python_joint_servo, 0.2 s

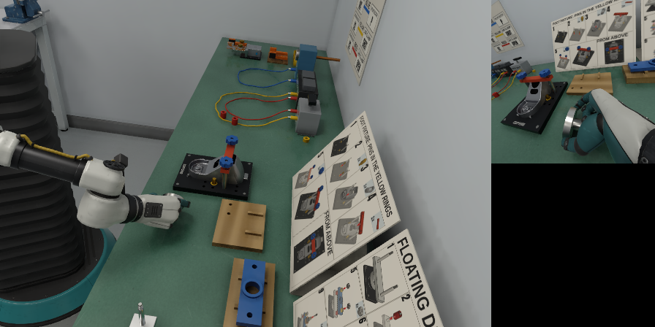R joints -8 56 67 128 -33 -18, 413 -511 866, 40 68 -62, 86 -51 0, 37, tips 12 12 124, 13 82 125, 6 45 63, -10 43 56, -22 41 51. Torso joints 442. Base. Camera 247 -1192 1511, 38 71 -59, 91 -40 10
arm.servo_j([-0.141, 0.981, 1.174, 2.231, -0.584, -0.310])
arm.gripper.move(0.037)
arm.move_thumb(0.012, 0.012, 0.124)
arm.move_index(0.013, 0.082, 0.125)
arm.move_middle(0.006, 0.045, 0.063)
arm.move_ring(-0.010, 0.043, 0.056)
arm.move_little(-0.022, 0.041, 0.051)
torso.move(0.442)
base.move(0.000, 0.000, 0.000)

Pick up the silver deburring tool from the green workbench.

arm.servo_j([-0.104, 0.944, 1.115, 2.240, -0.620, -0.360])
arm.gripper.move(0.021)
arm.move_thumb(0.015, 0.048, 0.115)
arm.move_index(0.019, 0.045, 0.115)
arm.move_ring(-0.010, 0.044, 0.055)
arm.move_little(-0.021, 0.041, 0.051)
